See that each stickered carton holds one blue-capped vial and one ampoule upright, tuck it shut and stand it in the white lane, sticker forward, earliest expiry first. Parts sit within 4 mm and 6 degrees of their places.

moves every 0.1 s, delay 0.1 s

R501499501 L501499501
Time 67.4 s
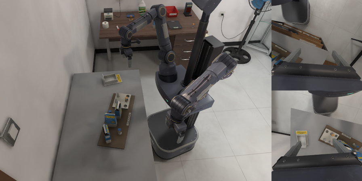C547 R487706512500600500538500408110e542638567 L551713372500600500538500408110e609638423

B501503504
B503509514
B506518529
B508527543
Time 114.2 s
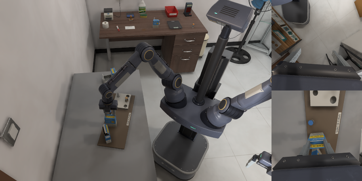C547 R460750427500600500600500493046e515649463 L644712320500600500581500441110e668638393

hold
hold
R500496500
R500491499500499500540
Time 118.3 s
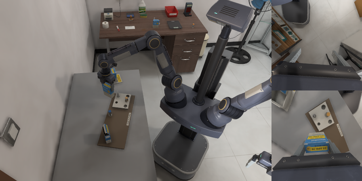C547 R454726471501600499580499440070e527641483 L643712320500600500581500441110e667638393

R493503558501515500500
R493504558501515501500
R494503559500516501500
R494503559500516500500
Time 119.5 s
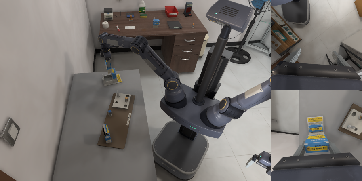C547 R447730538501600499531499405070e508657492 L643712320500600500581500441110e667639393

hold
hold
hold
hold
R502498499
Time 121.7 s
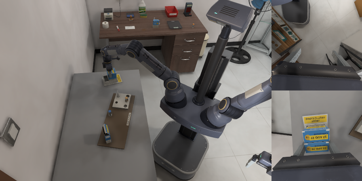C547 R447758538500600500531500405070e501665493 L643712320500600500581500441110e667638393

R501501500500501500515
hold
hold
hold
hold
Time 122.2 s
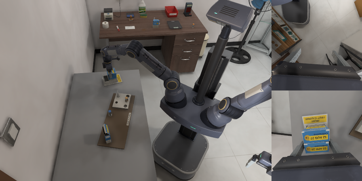C547 R447759537500600500530500405085e501665493 L643712320500600500581500441110e667639393

hold
R501486500
R501464500
R502449497
R502449491
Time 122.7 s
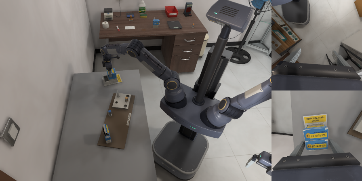C547 R447749537500600500530500405085e505660492 L643712320500600500581500441110e667638393

R503464477501500499500
R504482459501500498500
R505495446501500497500
R505498443501500497500
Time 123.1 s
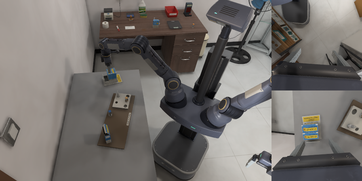C547 R448737525501600501530501405085e512652486 L643712320500600500581500441110e667639393

R505499442500500497500e510490480
R505499443500500497500
R505498442500500497500
R505498442501500497500
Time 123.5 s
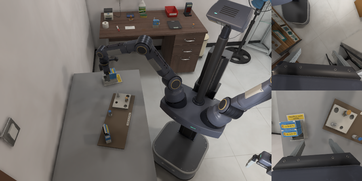C547 R449737503505600502530500405085e515649480 L643712320500600500581500441110e667639393

R505498442501500497500
R505499442501500497500
R505499442500500497500
R505499443500500497500
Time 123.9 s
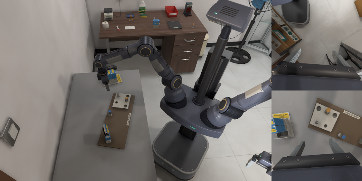C547 R451736475510599504530501405085e517647471 L643712320500600500581500441110e667639393

R505498442500500497500
R505498443501500497500
R505498443501500497500
R505499443500500497500
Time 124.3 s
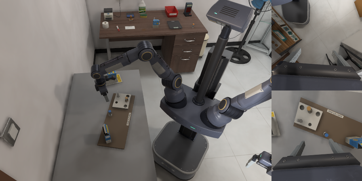C547 R452736450514599505530501405085e515650461 L643712320500600500581500441110e668639393

R505499442500500497500
R505498441500500497500
R504498443501500497500
R504499444
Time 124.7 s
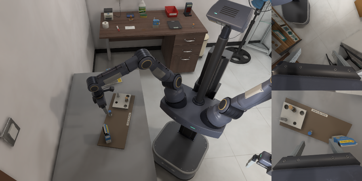C547 R454735425519598506530500405085e512657448 L643712320500600500581500441110e668639393

R505499444500500498500
R506498442500500497500
R504499456
R502500478500500499500
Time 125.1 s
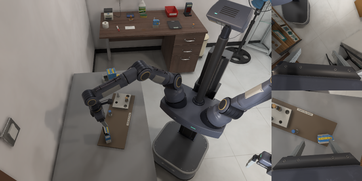C547 R455735401522597507530500405085e509668436 L644712320500600500581500441110e668638393

hold
hold
hold
hold
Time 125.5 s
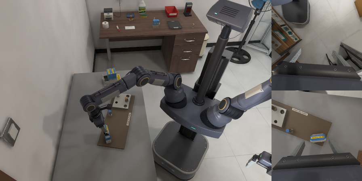C547 R455735398522597507530500404085e509669435 L644712320500600500581500441110e668638393

hold
R500500502
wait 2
R500499501
hold
R501501501
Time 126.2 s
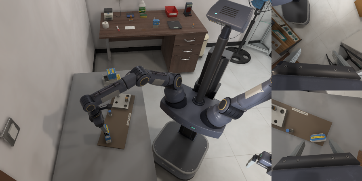C547 R455735398522597507530500405085e508669435 L644712320500600500581500441110e668638393

R502510500500499500500
R504520499500498500500
R505525499
R504523499500499500500
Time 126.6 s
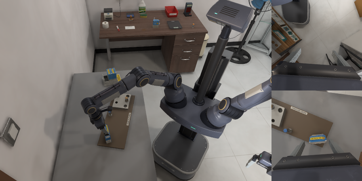C547 R456742398523597508531500405085e508670434 L644712320500600500581500441110e668638393

R503516500
R502509501499499500500
R502503501
R501500501500500500500
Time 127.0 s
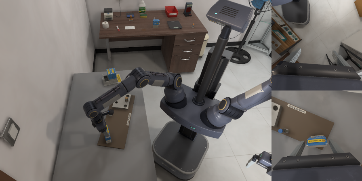C547 R457747398523597508532500405085e508670434 L644712320500600500581500441110e668638393

hold
R500500501500500500480
hold
hold
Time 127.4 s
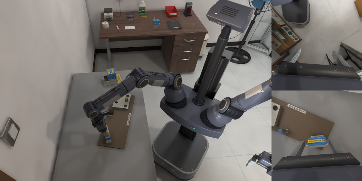C547 R457747398523597508532500405085e508671434 L644712320500600500581500441110e668638393

hold
hold
hold
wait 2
R501499501499500504500e507493498
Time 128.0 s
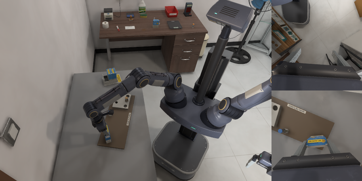C547 R457747398523597508532500405069e508671434 L644712320500600500581500441110e668638393

R501499501497500508500
R502499501495500513500
R502499501495500515500
R502499501494500517500
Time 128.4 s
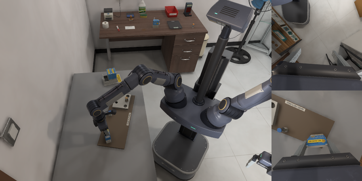C547 R457747398509600503532500405069e516661436 L644712320500600500581500441110e668638393

R502499502494500517500
R502499502494500517500
R502500502494500517500
R502500502494500517500
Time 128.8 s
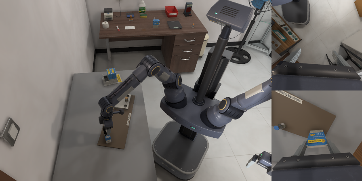C547 R458746398485599495532500405069e526651441 L644713320500600500581500441110e668639393

R502500502494500517500
R502500502494500517500
R502501502494500517500
R502501502494500517500
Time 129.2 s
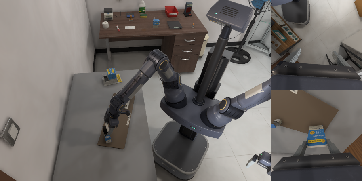C547 R459746398464592487532500405069e533646442 L644713320500600500581500441110e667639393

R502502501494500517500
R502502501494500517500
R502503501494500517500
R502503501494501517500
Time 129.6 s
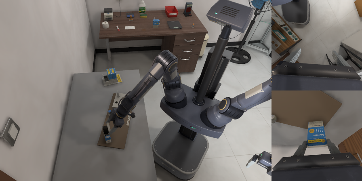C547 R460746399439577479533500406069e548646432 L644713320500600500581500441110e667639393

R502503502495501516500
R501503502496500513500
R500503502497500509500
R500502502498501505500
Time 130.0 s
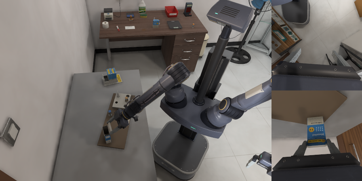C547 R461746399425561474533500406069e558653421 L644713320500600500581500441110e667639393

hold
hold
hold
R499502501501500499513
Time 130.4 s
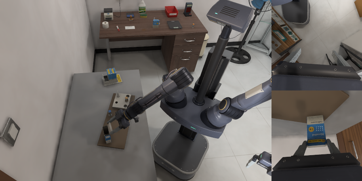C547 R461746399422556473532499405069e561656417 L644713320500600500581500441110e667639393

hold
hold
hold
hold
hold
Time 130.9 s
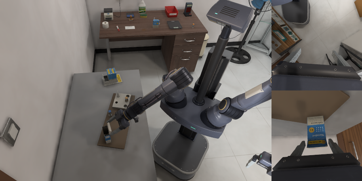C547 R461747399422557473532500405082e560656417 L644713320500600500581500441110e668639393

R503489502
R510470505
R509463505501500496460
R498470501503500489460
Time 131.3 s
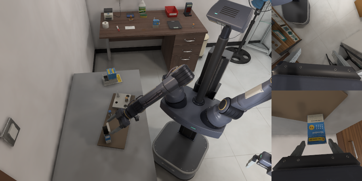C547 R464739400423558473533500405082e564648426 L644713320500600500581500441110e668639393

R485485496507500480460
R476499494510501473500e436489538
R474505494511501469500e433506519
R477507493511500468473e435519503
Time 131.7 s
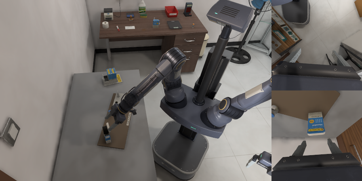C547 R457734398445581482531501405061e542643441 L644713320500600500581500441110e667639393

R480506493510499470500
R482505495509499473500
R485505496508500476500
R487504496507500479500
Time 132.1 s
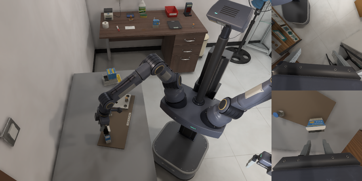C547 R448737395483598495533501405041e520657436 L644713320500600500581500441110e668638393

R491503498505500485500
R496501500
R500499501500500499500
hold
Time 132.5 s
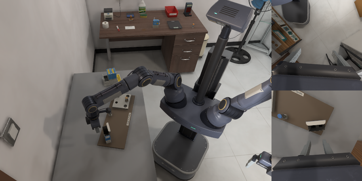C547 R445738394500600501532500405041e512667433 L643712320500600500581500441110e668638393

R501499501500500500495
R504497514
R508493534
R511497548500500499500
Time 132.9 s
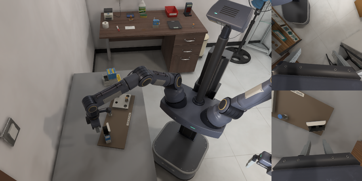C547 R446738397501600501533500405036e514662437 L643713320500600500581500441110e668638393

R512508549
R511518547
R510520545
R511521547501500499500
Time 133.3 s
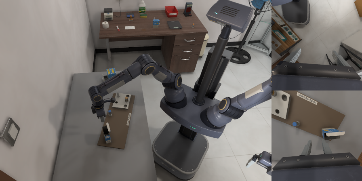C547 R450742417502600500533500405036e517653447 L644712320500600500581500441110e668638393

R511521547
R511522548500501499500
R511521547500501499500
R508514533
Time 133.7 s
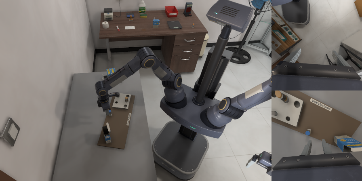C547 R455751437503600501532500405036e517650456 L644712320500600500581500441110e668638393

R504506515
hold
hold
hold
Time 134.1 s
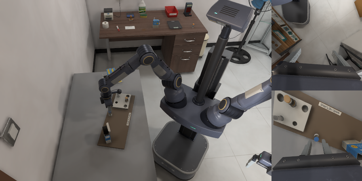C547 R457754443503600501532500405036e517650457 L644712320500600500581500441110e667638393

hold
R499510502
R499520502500499500500
R499522502
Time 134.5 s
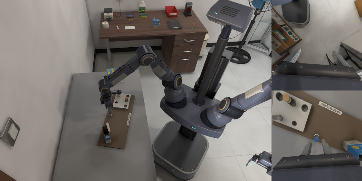C547 R456758443503600501533500405036e515652456 L644712320500600500581500441110e668638393

R500516501
R501509501
hold
hold
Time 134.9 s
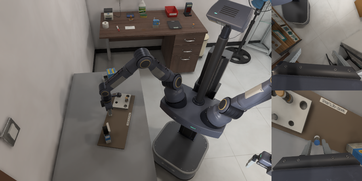C547 R456763443503600501533500406036e513654455 L644712320500600500581500441110e668638393

R501499500500500500481
hold
hold
R500499501
hold
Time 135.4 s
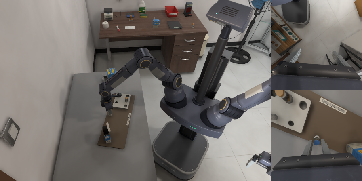C547 R456763443503600501533500406021e513654455 L644712320500600500581500441110e668638393

hold
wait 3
R501488498
R501476494501500500500
R500467483502500500500
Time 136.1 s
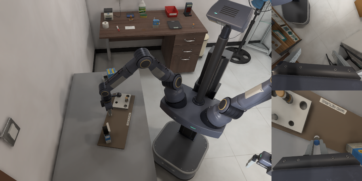C547 R456760443503600501533500406020e515652455 L643712320500600500581500441110e668638393

R499464472504501500500e513496485
R498461466505500500500
R499461465505500500500
R499462466504500500500
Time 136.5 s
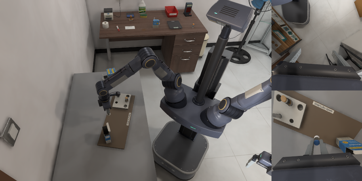C547 R455744431503600507533506406020e520651449 L644713320500600500581500441110e668638393

R499462466504500500500
R499462465504500500500
R499463465504500500500
R499470465505500500500
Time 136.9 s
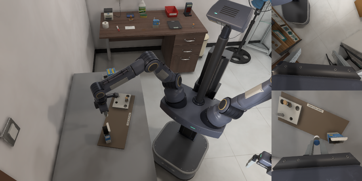C547 R454730418503599513532511406020e521652444 L644712320500600500581500441110e668638393

R499482466505500499500
R499505467504500499500
R499522469504501500500
R499520481
